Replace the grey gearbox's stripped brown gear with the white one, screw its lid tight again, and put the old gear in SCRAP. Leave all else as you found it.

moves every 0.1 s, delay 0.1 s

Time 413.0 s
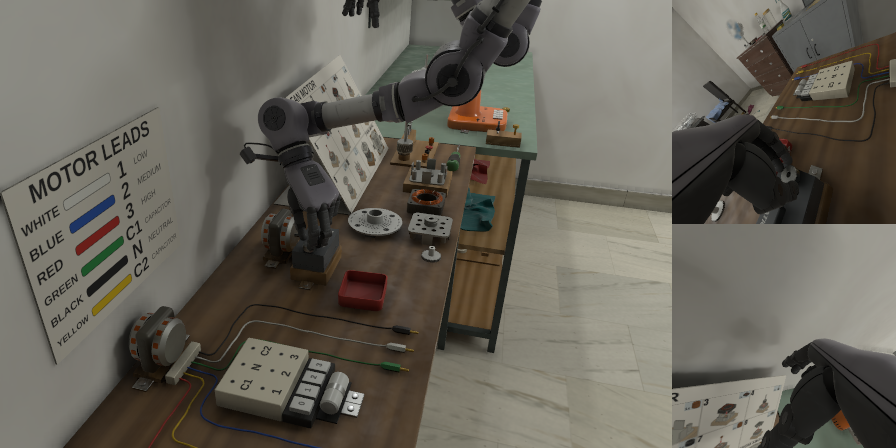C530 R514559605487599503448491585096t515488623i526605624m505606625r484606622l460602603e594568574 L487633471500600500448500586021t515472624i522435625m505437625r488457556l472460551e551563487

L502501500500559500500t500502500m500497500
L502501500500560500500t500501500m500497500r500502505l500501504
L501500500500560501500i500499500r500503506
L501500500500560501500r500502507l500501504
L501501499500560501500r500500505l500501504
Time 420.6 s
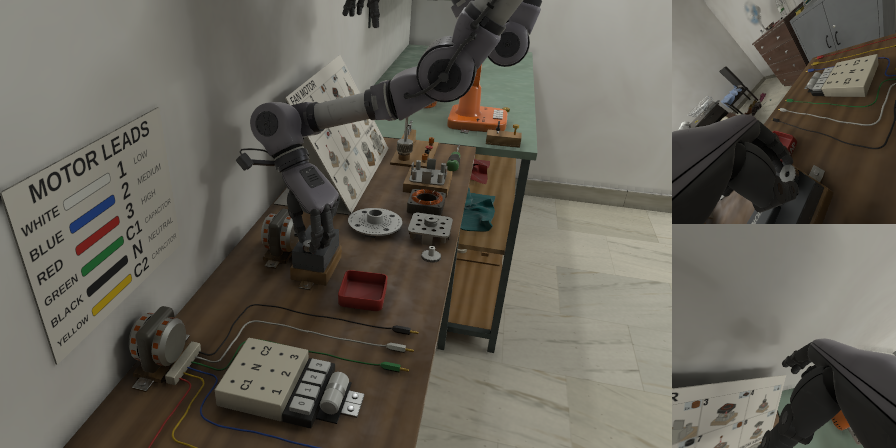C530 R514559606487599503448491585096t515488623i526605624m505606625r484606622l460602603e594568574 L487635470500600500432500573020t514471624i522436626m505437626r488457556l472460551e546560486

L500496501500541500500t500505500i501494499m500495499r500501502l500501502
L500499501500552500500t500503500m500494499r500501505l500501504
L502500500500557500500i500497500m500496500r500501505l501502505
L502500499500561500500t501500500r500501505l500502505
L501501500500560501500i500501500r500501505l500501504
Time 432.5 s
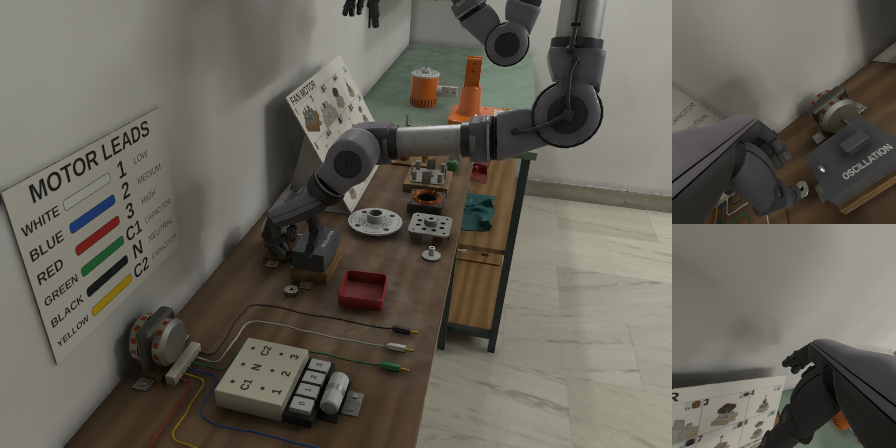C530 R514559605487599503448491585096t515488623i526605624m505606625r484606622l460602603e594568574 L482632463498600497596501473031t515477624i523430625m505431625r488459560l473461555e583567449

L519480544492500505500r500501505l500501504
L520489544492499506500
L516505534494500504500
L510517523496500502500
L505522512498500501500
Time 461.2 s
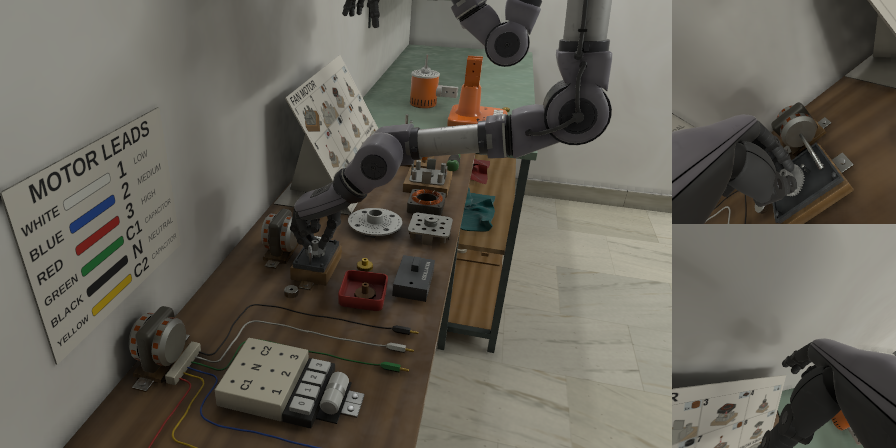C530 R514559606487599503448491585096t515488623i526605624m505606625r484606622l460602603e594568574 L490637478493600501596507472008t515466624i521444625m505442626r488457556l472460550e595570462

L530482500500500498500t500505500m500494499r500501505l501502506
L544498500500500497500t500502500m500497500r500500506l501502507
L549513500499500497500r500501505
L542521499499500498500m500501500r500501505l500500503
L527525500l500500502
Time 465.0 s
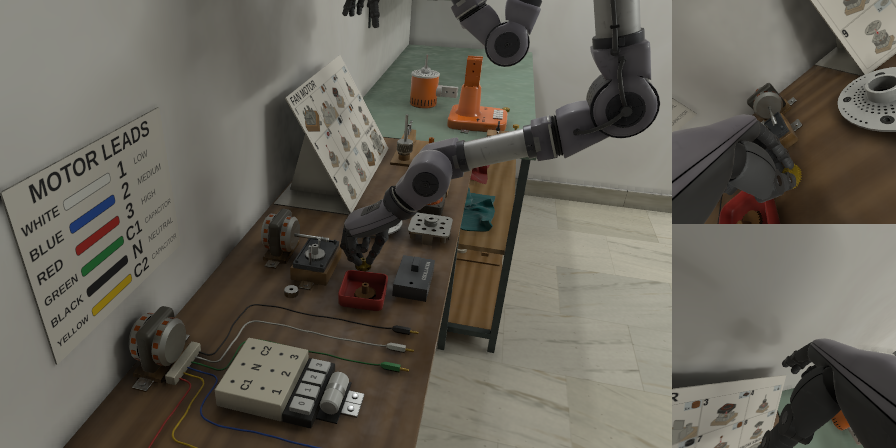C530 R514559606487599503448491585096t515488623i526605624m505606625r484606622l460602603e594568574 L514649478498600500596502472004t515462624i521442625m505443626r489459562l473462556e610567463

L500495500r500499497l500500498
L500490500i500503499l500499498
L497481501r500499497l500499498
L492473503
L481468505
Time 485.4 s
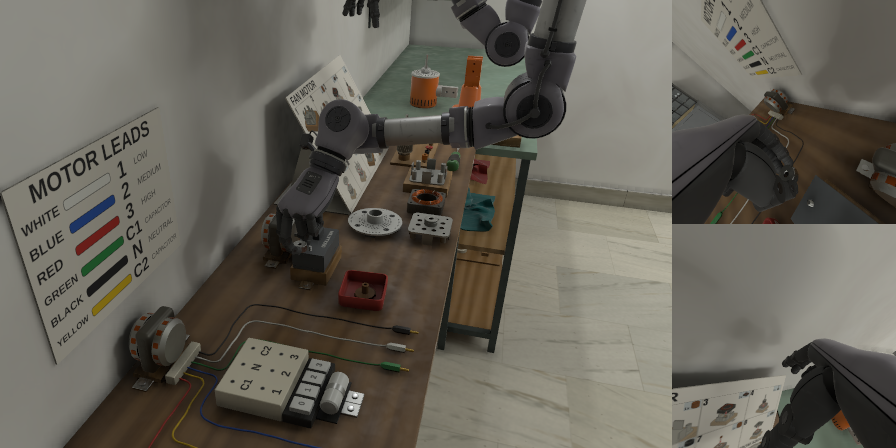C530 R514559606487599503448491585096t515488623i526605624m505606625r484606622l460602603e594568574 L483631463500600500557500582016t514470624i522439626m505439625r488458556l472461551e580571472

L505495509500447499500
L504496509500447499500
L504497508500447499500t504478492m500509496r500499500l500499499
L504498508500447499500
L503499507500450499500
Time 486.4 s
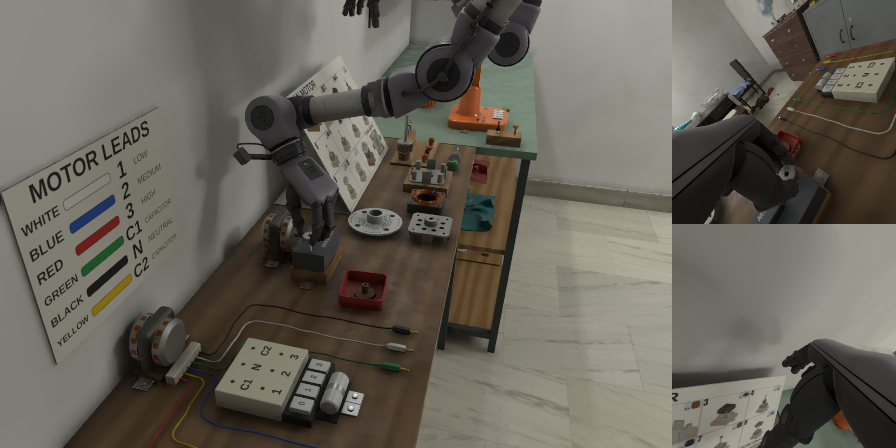C530 R514559606487599503448491585096t515488623i526605624m505606625r484606622l460602603e594568574 L487632470500600500424500565016t516470624i522439626m505439625r488457556l472460550e545560485

L500503500500500500500
hold
hold
Lt501479493
hold
hold
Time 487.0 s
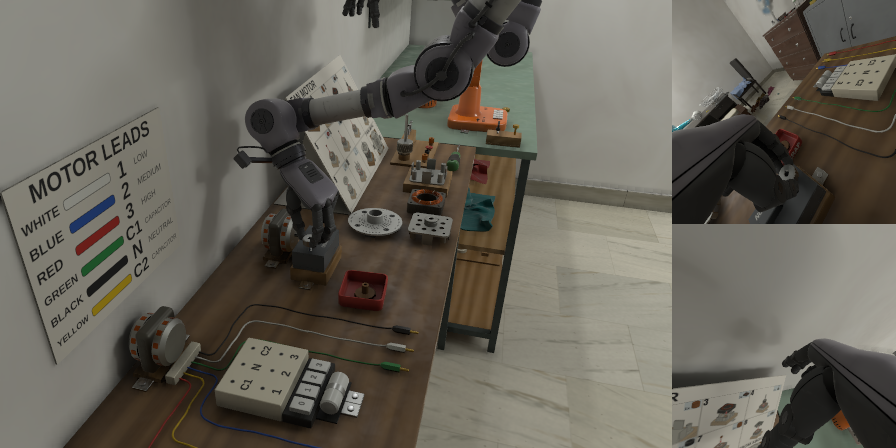C530 R514559606487599503448491585096t515488623i526605624m505606625r484606622l460602603e594568574 L487633470500600500424500565016t516470624i522439626m505439625r488457556l472460550e545559485

L500501500
L500502500
L500503500
L500504500
L500505500
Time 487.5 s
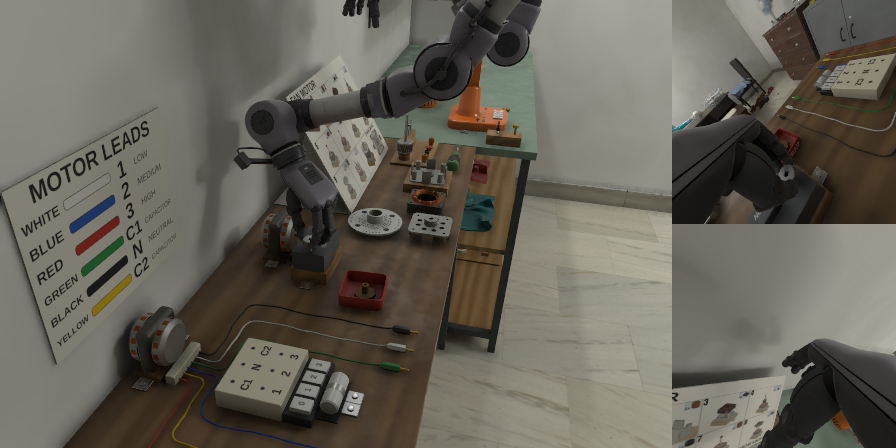C530 R514559606487599503448491585096t515488623i526605624m505606625r484606622l460602603e594568574 L487634470500600500424500565016t515470624i522439626m505439625r488457556l472460550e544559485

L500505500
L500504500
L500502501500501500500
L500501501500508500500
L500501501500518500500
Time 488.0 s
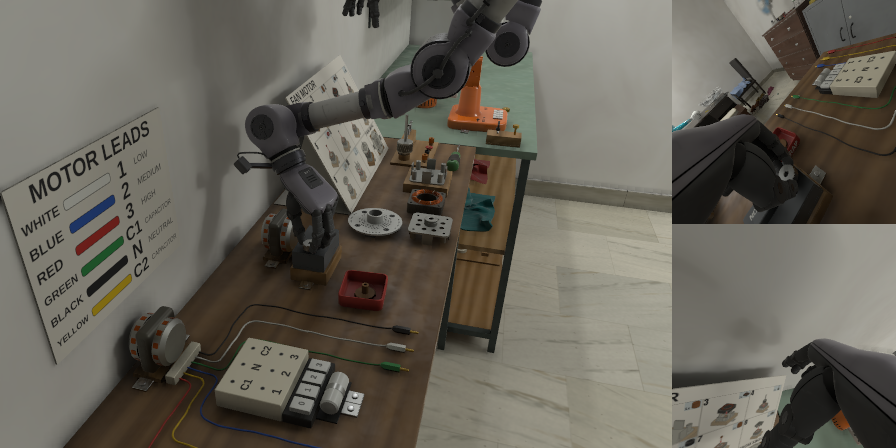C530 R514559605487599503448491585096t515488623i526605624m505606625r484606622l460602603e594568574 L487635470500600500424500565016t515470624i522439626m505439625r488457556l472460550e543559486

L500502501500534500500
L500502501501549500500
L500502501501556500500
L500502501500558501500
L501502501500559501500
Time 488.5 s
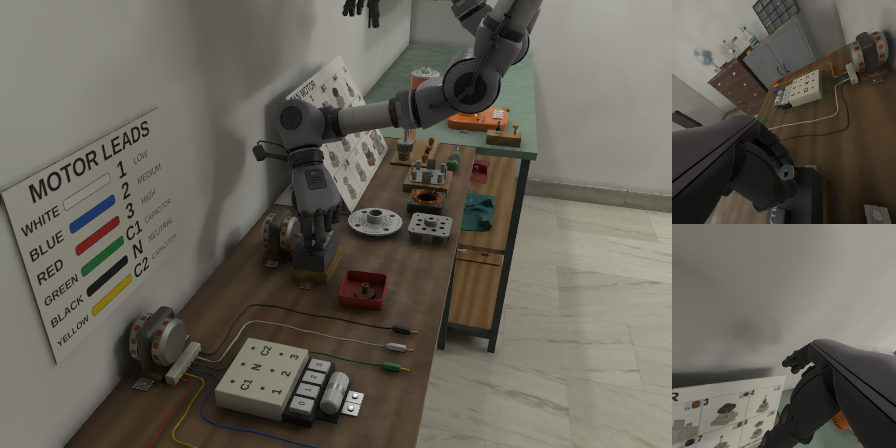C530 R514559605487599503448491585096t515488623i526605624m505606625r484606622l460602603e594568574 L487635470501600501479499598016t515470624i522439626m505439625r488457556l472460550e560566486

L501502501500559501500
L501502501500560500500
L501502501500558500500t504478492
L501502501500558501500
L501502500501559501500
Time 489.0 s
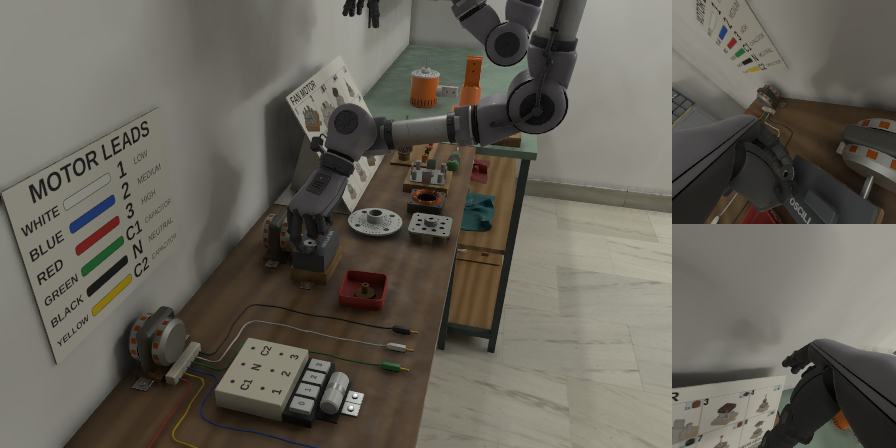C530 R514559605487599503448491585096t515488623i526605624m505606625r484606622l460602603e594568574 L487636470502600500574499568016t515470624i522439626m505439625r488457556l472460550e584571477

L501502500501557500500
L501502500500557500500
L501502500500556500500
L501502500501556500500t501478493
L501502500501557500500
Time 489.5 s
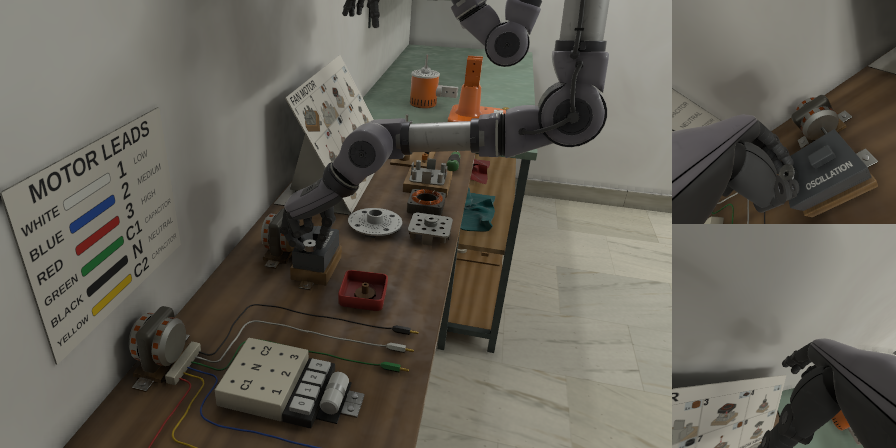C530 R514559605487599503448491585096t515488623i526605624m505606625r484606622l460602603e594568574 L487636471500600498596499473016t516470624i522439626m505440625r488457556l472460550e589569456

L500502500501558499500
L500502499501559499500
L500501499501560499500
L500501499501559500500
L500502499501560499500
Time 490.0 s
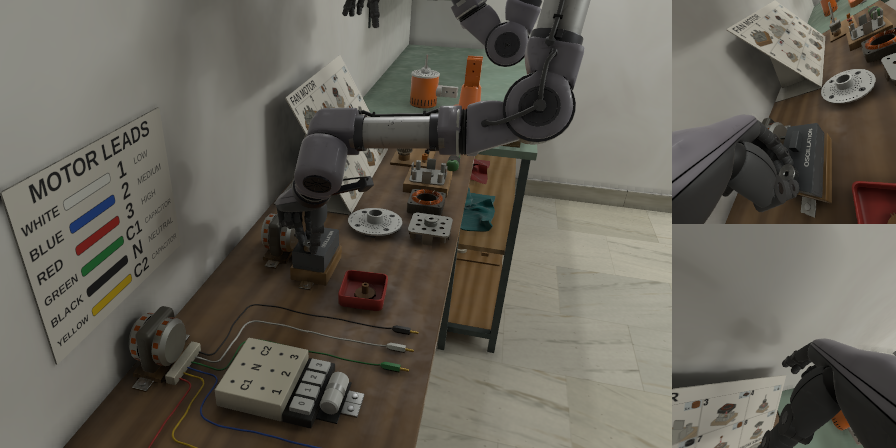C530 R514559605487599503448491585096t515488623i526605624m505606625r484606622l460602603e594568574 L488636471499600499527499404016t516470624i522439626m505440625r488457556l472460550e568563444

L500502499500558499500
L499501500500558499500
L500501500500559499500
L500501500499558500500
L500501501499551500500
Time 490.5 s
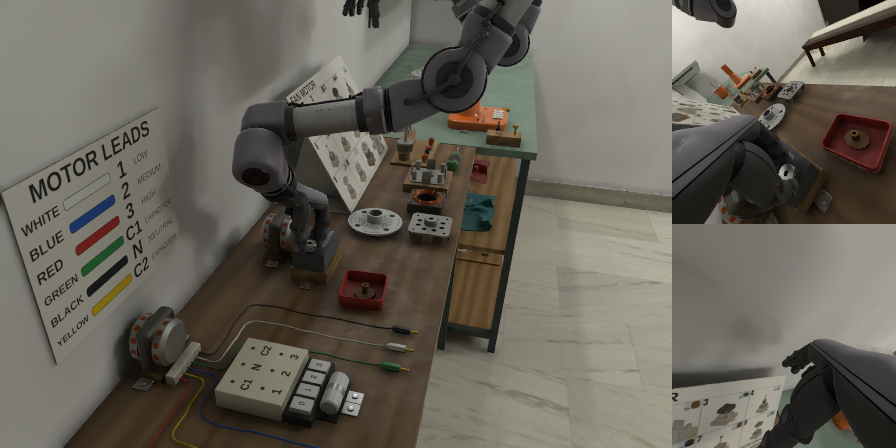C530 R514559605487599503448491585096t515488623i526605624m505606625r484606622l460602603e594568574 L488636470499600501431500428016t516470624i522438626m505439625r488457556l472460550e541557462

L500501501499540499500
L499501501499525499500
hold
hold
hold
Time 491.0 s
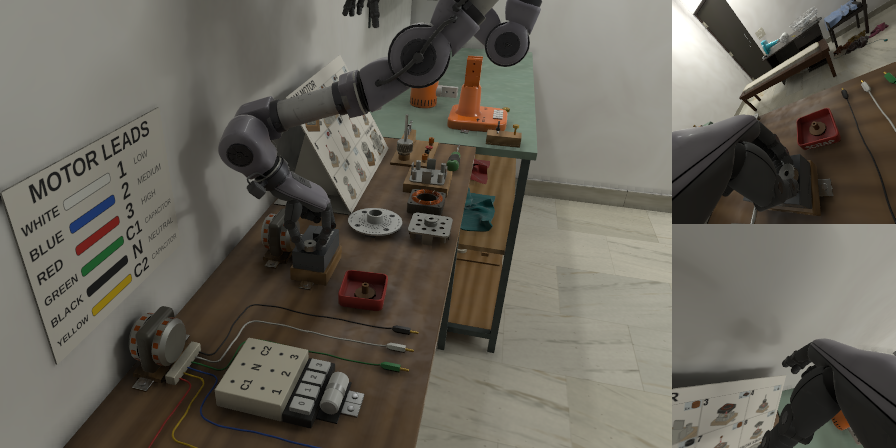C530 R514559605487599503448491585096t515488623i526605624m505606625r484606622l460602603e594568574 L488636470500600500402500480016t516470624i522438626m505439625r488457556l472460550e532552475

L500500501t500482494i499512496m500508497
Lt500492498i500505499m500503499
L500499500500497500500t500501500i500499500m500499500
L499497500500493500500
L499495500500483500500i500499500m500499500
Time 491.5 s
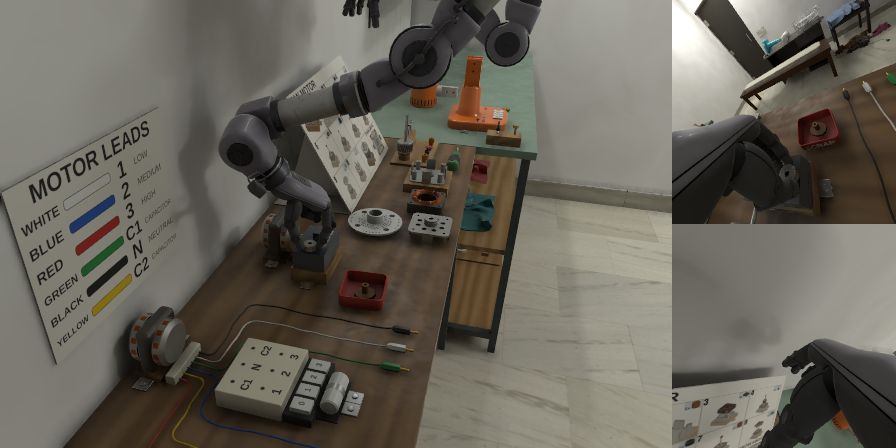C530 R514559606487599503448491585096t515488623i526605624m505606625r484606622l460602603e594568574 L488635470500600500403500475020t516472624i522436626m505437626r488457556l472460550e533552474

L499494500500471501500t500500499
L500496499500458501500t500502500i500499500m500498500
L501499499501449500500t500505500i501495499m500494500r500501502l500501502
L501500499501443500500i501494499r500502506l501502505
L501500499501443500500t500502500i500496499m500496500r500503506l501503506
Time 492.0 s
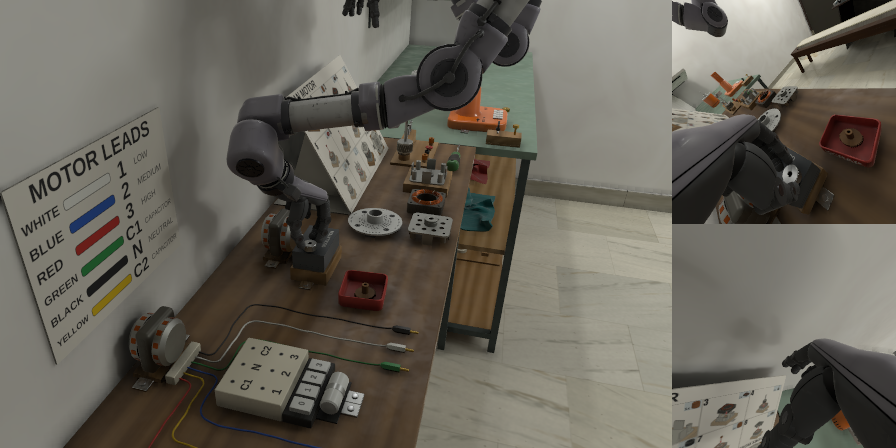C530 R514559605487599503448491585096t515488623i526605624m505606625r484606622l460602603e594568574 L487634470500600499438499421026t516474624i522433626m505434625r488457557l472460551e542557462

L501500500501442500500i500499500r500502507l500502505
L501500501501443501500i500501500r500501505l500500504
L501500501501442501500t499500500l500500503
L501501501501442501500r500500502
L500501500501442501500
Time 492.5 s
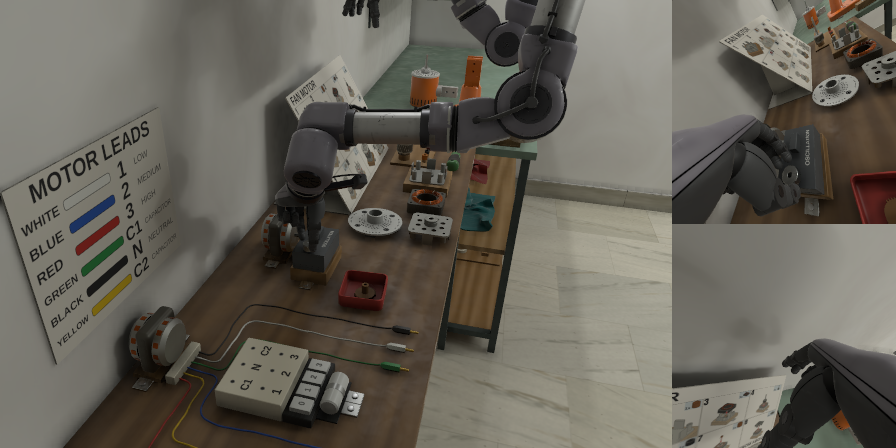C530 R514559605487599503448491585096t515488623i526605624m505606625r484606622l460602603e594568574 L488634470501600499544498410029t515475624i522431626m505431625r489460565l473463559e573564443

L500500501500443502500
L500500501500442502500
L500500502499442501500
L500500501499443501500
L499500501499442501500
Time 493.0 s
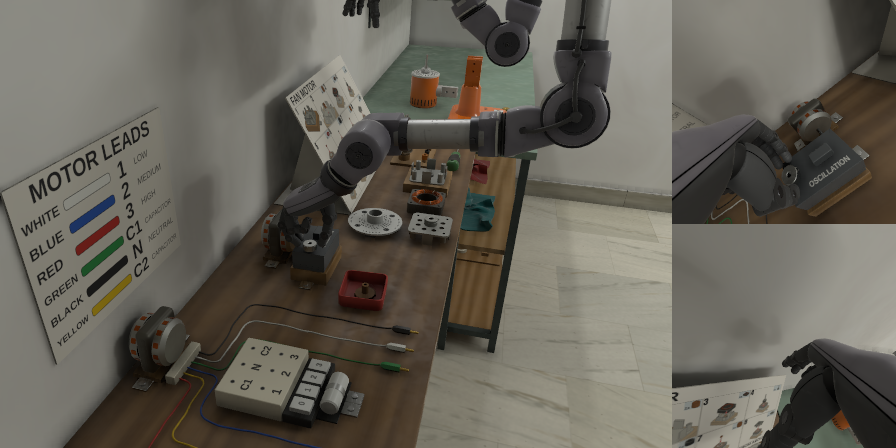C530 R514559605487599503448491585096t515488623i526605624m505606625r484606622l460602603e594568574 L488634470502600500598498481029t515475624i522431626m505431625r489460566l473463559e588568454

L500500501499443501500
L499500501498443501500
L499500501498443500500
L498499500498442500500
L498499500499443500500
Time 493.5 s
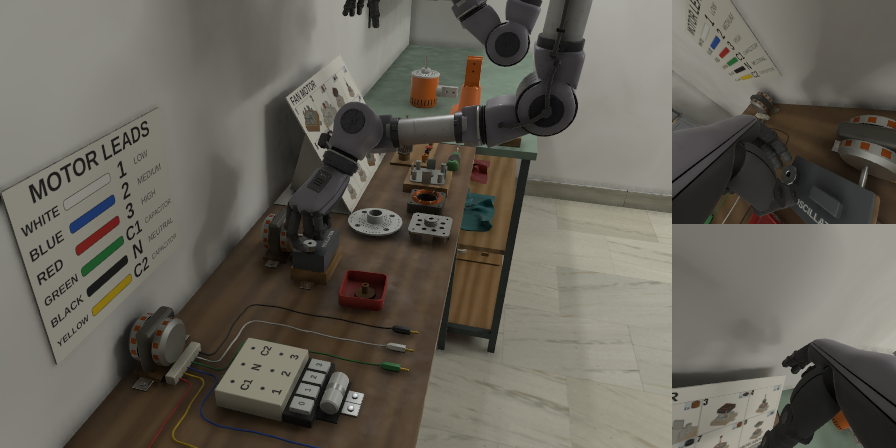C530 R514559606487599503448491585096t515488623i526605624m505606625r484606622l460602603e594568574 L488634471501600501567498574029t515475624i522431626m505431625r489460566l473463559e586571476

L499499500499443500500
L500499500499442499500
L500500500499443499500
L499501499499442499500
L500503499499445498500
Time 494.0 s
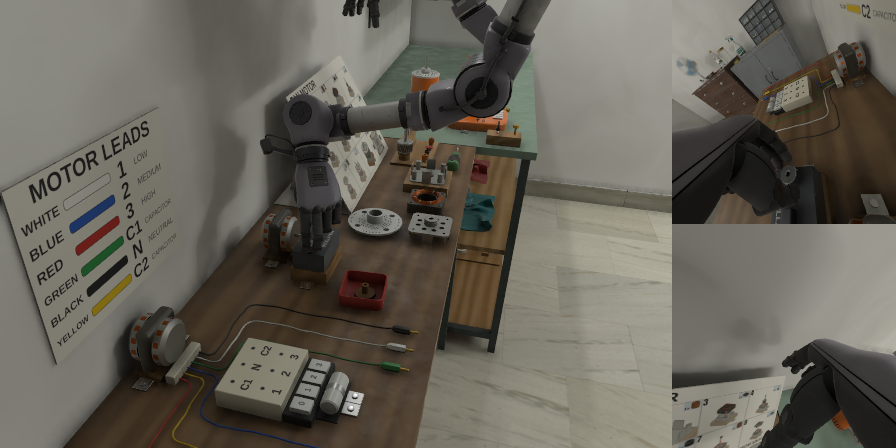C530 R514559606487599503448491585096t515488623i526605624m505606625r484606622l460602603e594568574 L487634471499600501463498593029t515475624i522431626m505431625r489460566l473463559e557565487

L500503498499455498500
L501503499500470499500
L502503499500484499500
L501501500
hold
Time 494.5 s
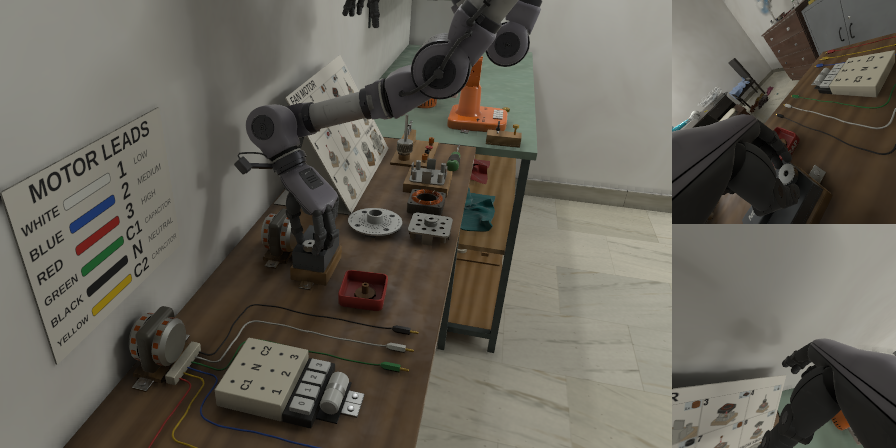C530 R514559606487599503448491585096t515488623i526605624m505606625r484606622l460602603e594568574 L487636470500600500424500565029t515475624i522431626m505431625r489460566l473463559e543558486

L500500500500500500500
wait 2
Lt500499500i500503500m500502500
Lt500496500i499506500m500505500
Li499506500m500505500
Lt500496501i499506500m500505500
Lt500496501i499507500m500505500
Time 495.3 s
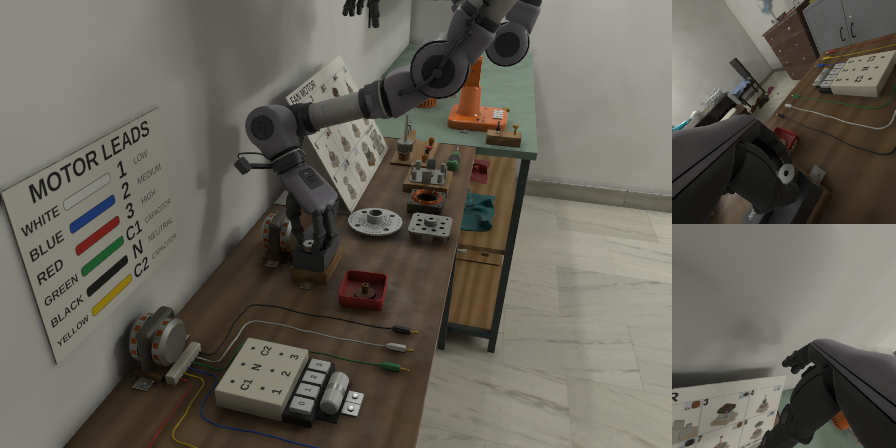C530 R514559606487599503448491585096t515488623i526605624m505606625r484606622l460602603e594568574 L487636470500600500424500565022t515473624i522436626m505435625r489460566l473463559e543558486

Lt500501500i500502499m500506500
Lt501494498i500505498m500502498
Lt502485495i499508497m500505497r500500498l500499498
Lt502477492i499512496m500508495r500500497l500500497
Lt502476492i499513496m500510496
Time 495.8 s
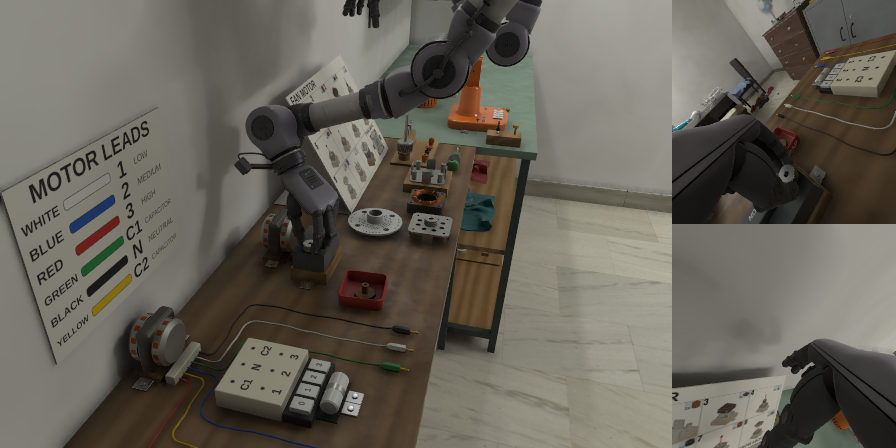C530 R514559605487599503448491585096t515488623i526605624m505606625r484606622l460602603e594568574 L488636470500600500424500565019t515472624i522438626m505438625r489460566l473462559e543558486

L500499500500501500500r500500497l500500498
L500499500500508500500t503478493r500500497l500500498
L500499500500517500500l500500498
L499500501500534500500i499514495r500500497l500500498
L499500500500548500500t502481494i499512496m500508497l500499498
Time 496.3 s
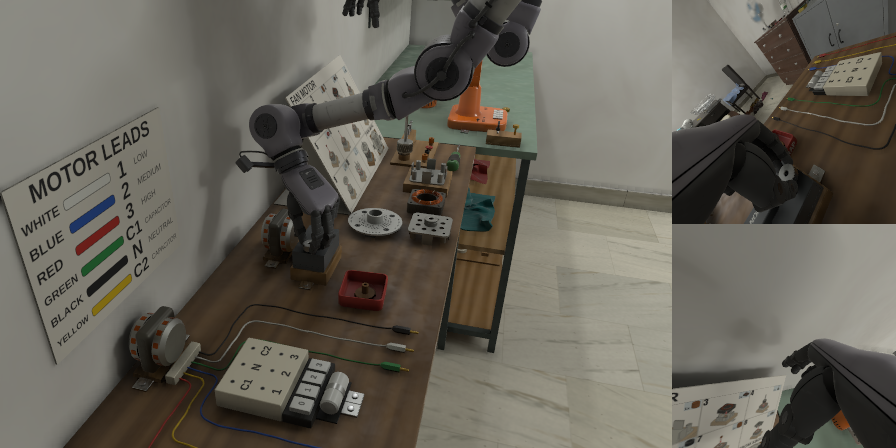C530 R514559606487599503448491585096t515488623i526605624m505606625r484606622l460602603e594568574 L487636470500600500432500573017t515470624i522438626m505439625r489460561l473462555e546560486

L499500501500556500500t502485495i499511496m500507497r500499497l500499498
L499500501500558500500t502482494i499512496l500499498
L500500501500559501500t502480494i499513496m500509496r500499498
L500500501501559501500t503477492i499514495m500510495r500499499l500499499
L500500501500558500500r500499499l500499499
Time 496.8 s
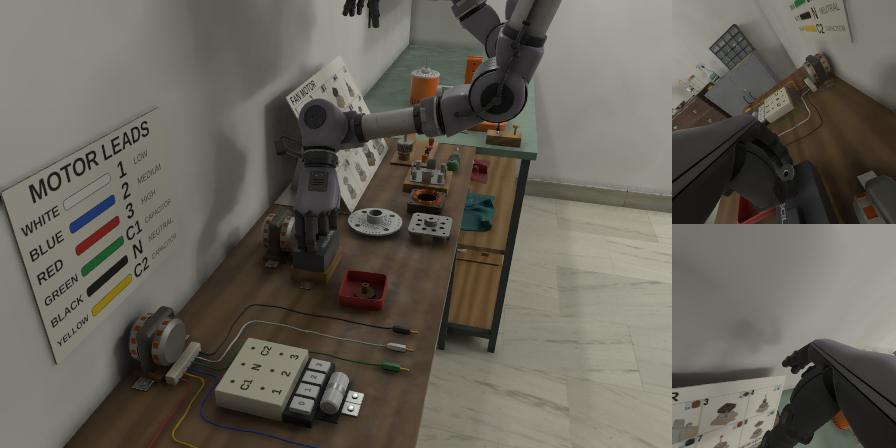C530 R514559605487599503448491585096t515488623i526605624m505606625r484606622l460602603e594568574 L487636470501600500521500598017t515470624i522438626m505439625r488459557l473461552e571569484

L500500501500559500500m500510496r500499499
L500500501501558501500r500499499l500499499
L500500501501557500500
L500500500501556500500
L500500500501556500500
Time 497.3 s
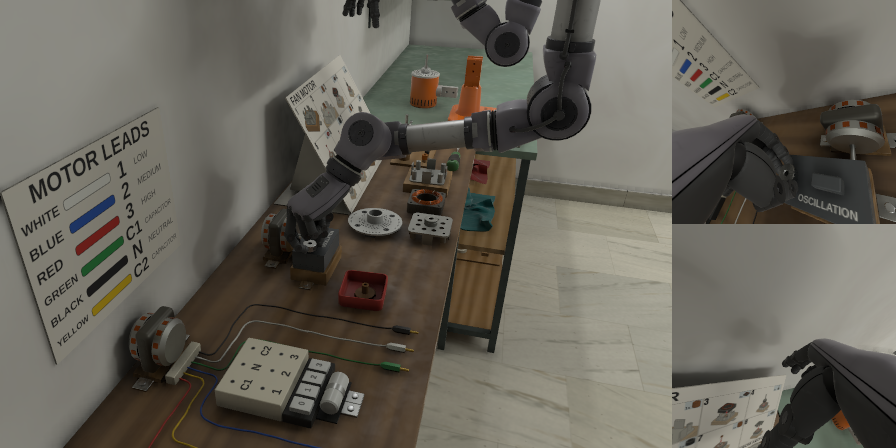C530 R514559605487599503448491585096t515488623i526605624m505606625r484606622l460602603e594568574 L488636470501600499595499532017t515470624i522438626m505439625r488457556l472460551e589571469

L500500500501555500500
L500500501500555500500
L500500500501557500500
L500500500501557499500
L500500500501558498500
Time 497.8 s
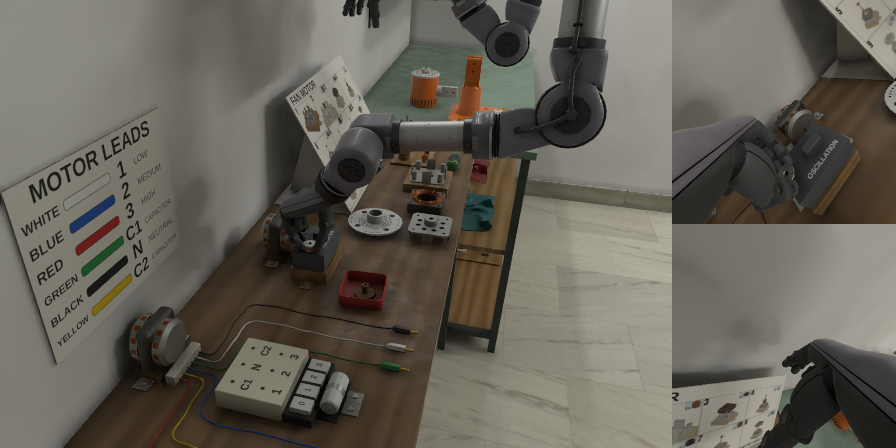C530 R514559605487599503448491585096t515488623i526605624m505606625r484606622l460602603e594568574 L488636471499600499578500437016t515470624i522438626m505439625r488457556l472460551e583567448

L500500500500558499500
L500500500500558499500
L500500500500559498500
L500500499500560498500
L500500499500559498500
